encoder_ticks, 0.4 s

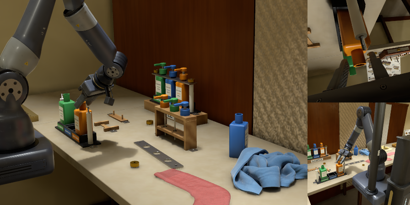R joints -4 36 108 52 65 -142, 364 181 141, -26 70 -67, -94 -35 0, 42. Torso joints 494. Base. Camera -243 -1394 549, 48 85 -24, 87 -50 -3
2002,2460,3278,2637,2790,437,42,494,0,0,2048

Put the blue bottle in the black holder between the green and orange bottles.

2044,2432,3257,2593,2832,469,42,494,0,0,2048
